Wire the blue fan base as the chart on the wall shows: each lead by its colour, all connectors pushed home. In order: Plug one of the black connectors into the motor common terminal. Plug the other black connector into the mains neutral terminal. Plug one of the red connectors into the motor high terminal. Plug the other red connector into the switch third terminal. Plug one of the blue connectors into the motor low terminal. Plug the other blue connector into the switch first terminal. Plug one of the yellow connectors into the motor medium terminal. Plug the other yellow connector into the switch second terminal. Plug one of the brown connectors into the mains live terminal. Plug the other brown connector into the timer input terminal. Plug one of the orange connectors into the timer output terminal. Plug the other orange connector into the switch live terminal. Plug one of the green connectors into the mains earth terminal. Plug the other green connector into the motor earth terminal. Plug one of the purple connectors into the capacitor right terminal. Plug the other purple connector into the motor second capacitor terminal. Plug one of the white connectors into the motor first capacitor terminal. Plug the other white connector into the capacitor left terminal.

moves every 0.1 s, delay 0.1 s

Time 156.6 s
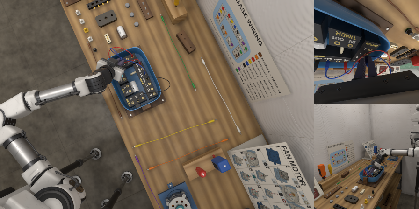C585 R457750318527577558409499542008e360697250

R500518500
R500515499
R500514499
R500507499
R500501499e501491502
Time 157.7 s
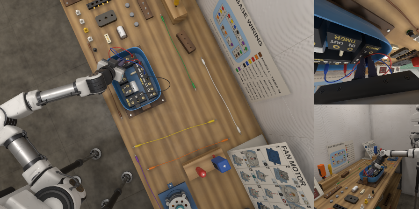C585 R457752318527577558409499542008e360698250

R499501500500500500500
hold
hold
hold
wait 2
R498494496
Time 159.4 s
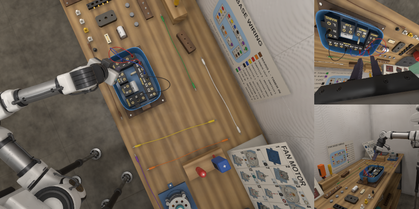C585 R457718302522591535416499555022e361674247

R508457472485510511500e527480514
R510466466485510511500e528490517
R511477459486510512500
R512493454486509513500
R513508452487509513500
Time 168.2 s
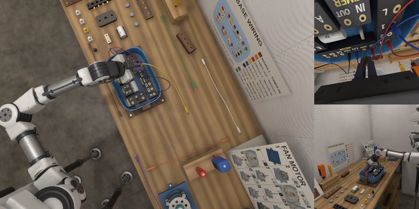C585 R480745310559576528457500590007e366710254

hold
R503501501
R505502502
R505506501
R502509500
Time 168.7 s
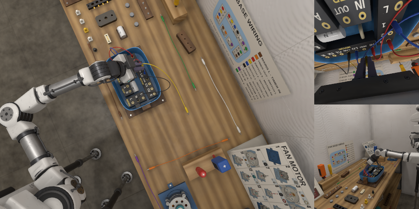C585 R482746311559576528457500591007e367710255

R499508499
R497504498
R497501497
R497500498
hold
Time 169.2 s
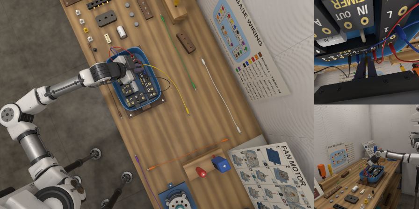C585 R481748310559576528457500590007e366712254

R499501499
R500504499
R500506499
R501505500
hold
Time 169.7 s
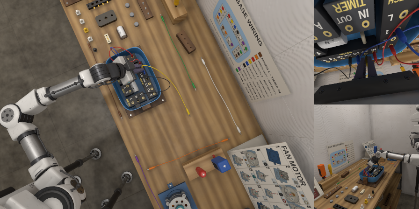C585 R481750310559575528457500590007e366713253

hold
R500508500e501502500
R500514500e500504499
R500517500e501506499
R500517500e501506499
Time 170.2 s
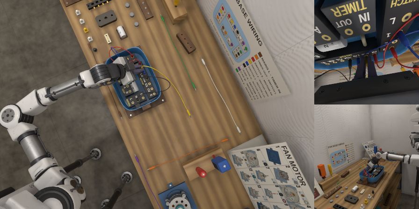C585 R481752310560575529457499590007e366715253

R500515500
R500514500
R500507500
R500501500
R500499500
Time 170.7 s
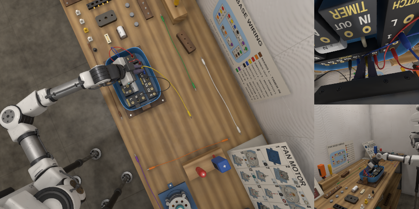C585 R481752310560574529457499590008e365715252

hold
hold
hold
R500500500500500500510
R500500500500500500509
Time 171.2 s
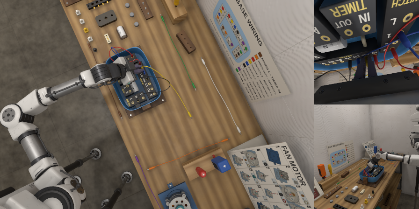C585 R481752310559576528457500590008e366714253

hold
hold
hold
hold
hold
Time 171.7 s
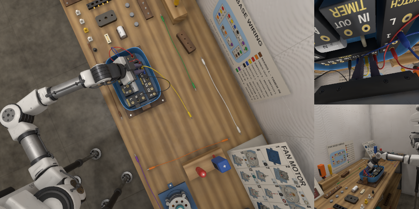C585 R481752310559576528457500590017e366714253

hold
R496495498
R492488496499499500500
R490477493498495503500
R492469491496491507500e501464507
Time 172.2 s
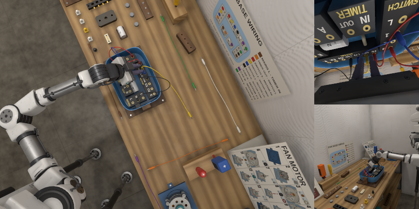C585 R479749309559576528456500590017e365713253

R498463489494488510500
R504461489492486512509
R509461490492486512500
R512462491491486511500e534454519
R515464489490485510500e536455516
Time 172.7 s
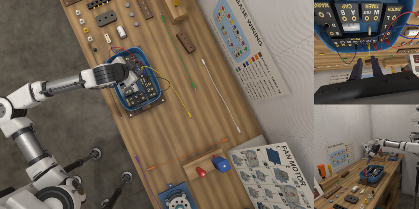C585 R480729303535589529436500576026e374688261

R518467486490485510500
R523474482489485510500
R528482479489486509500
R531493477488486509500e549481512
R531503476488485508500e549487510
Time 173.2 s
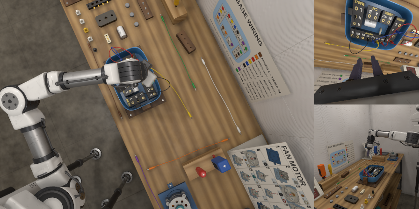C585 R490717295515597520419500559026e392674267

R531511476488485507500e547494509
R531515476488485507500e546502508
R530517477487485506500e543507507
R530517477487485505500e540510505
R529517478486485504500e537512504
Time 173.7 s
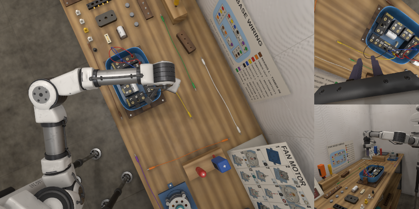C585 R507724283499600498406500533026e419673271

R529517477486486504500e535515503
R530517477486486503500e532517502
R530517477486485502500e530517501
R529517478486485502500
R529518478486485501500
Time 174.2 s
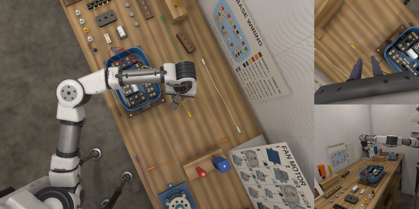C585 R522732272498596473400500508026e435681272

R528521479486485500500
R525525480486485499500
R521529482486485499500e506527500
R518532485486485498500e501529501
R514535489486485497500e493533501
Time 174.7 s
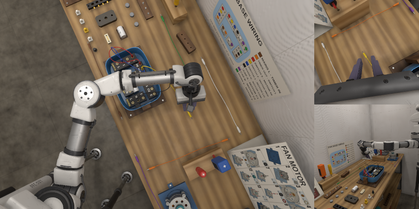C585 R533744263507588454401500484026e441692272

R509536492487485496500
R504540494489487496500
R503536496492490497500
R501528497495494498500
R501519498
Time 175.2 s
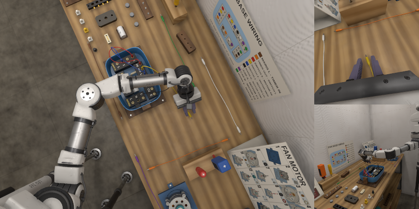C585 R537761259523577441407500463026e437709272

R500510499
hold
hold
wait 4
R500505500e502498501
R501510499501500500500
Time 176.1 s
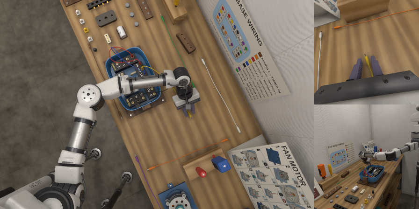C585 R537765259524577441407500462026e436713272

R501512498501500501500
R501509497501500501500
R501508498
R501506498
hold
